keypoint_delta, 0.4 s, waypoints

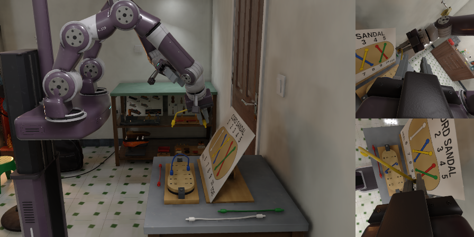R 94 337 1166, 23 86 45, 97 -25 -1, 12. L 0 205 1257, 44 36 -83, -71 -43 -56, 34. Base. Camera 1433, 0 27 96, 100 1 0

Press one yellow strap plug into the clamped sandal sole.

R453500554532508464504508477 L466493523511540519504533531 B500500500
